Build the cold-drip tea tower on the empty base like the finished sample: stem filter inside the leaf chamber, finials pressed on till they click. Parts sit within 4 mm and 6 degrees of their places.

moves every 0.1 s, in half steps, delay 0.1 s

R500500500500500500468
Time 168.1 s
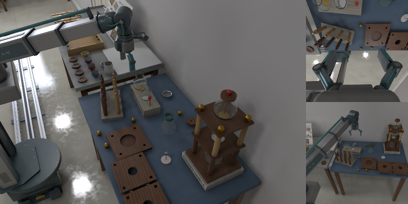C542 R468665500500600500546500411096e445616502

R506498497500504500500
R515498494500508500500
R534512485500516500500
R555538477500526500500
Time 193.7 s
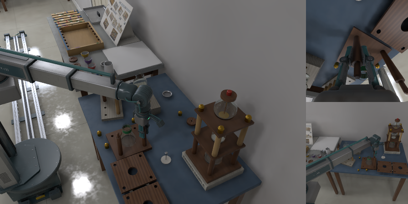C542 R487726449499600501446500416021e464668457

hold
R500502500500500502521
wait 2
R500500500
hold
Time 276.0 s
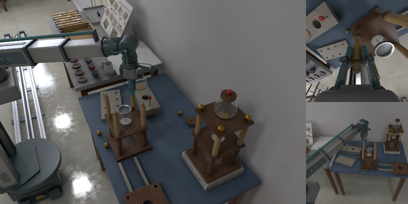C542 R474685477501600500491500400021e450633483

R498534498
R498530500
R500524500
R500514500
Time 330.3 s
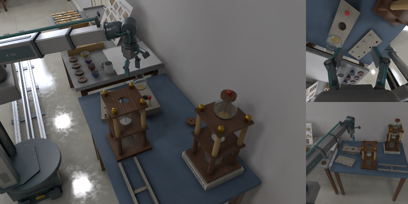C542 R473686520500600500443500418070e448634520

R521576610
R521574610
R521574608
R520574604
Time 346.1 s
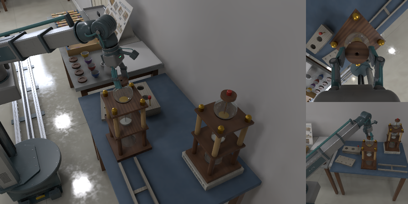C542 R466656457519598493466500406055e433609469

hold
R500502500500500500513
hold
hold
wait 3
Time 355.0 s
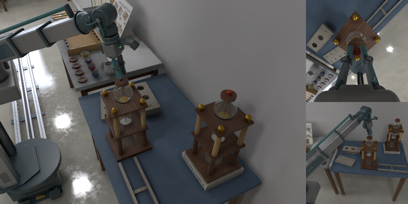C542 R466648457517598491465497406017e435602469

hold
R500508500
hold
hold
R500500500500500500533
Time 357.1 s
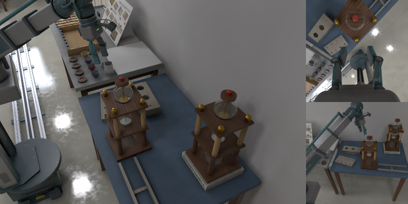C542 R446632464517598491465497406050e415588476

R498500500
hold
hold
R500500500
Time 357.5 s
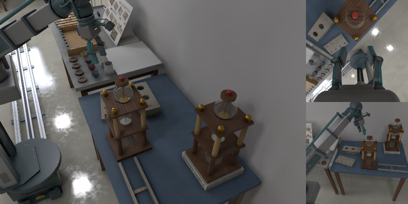C542 R445632464517598491465497406050e415588476

hold
hold
hold
hold
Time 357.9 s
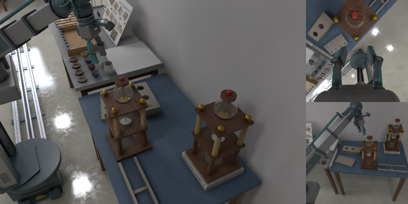C542 R445632464517598491465497406050e415588476

done
